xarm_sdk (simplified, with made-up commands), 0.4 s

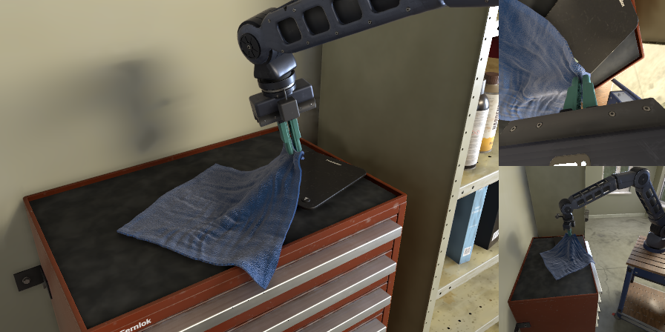R 717 484 1092, 7 -23 -97, 30 -92 24, 5. Camera -139 513 1496, 88 6 -46, 6 -100 -2
arm.set_servo_cartesian([716.8, 484.3, 1092.1, 166.1, 0.2, 17.9])
arm.set_gripper_position(39)

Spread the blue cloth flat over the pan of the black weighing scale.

arm.set_servo_cartesian([778.4, 414.1, 1091.2, 157.6, 2.9, 24.6])
arm.set_gripper_position(45)
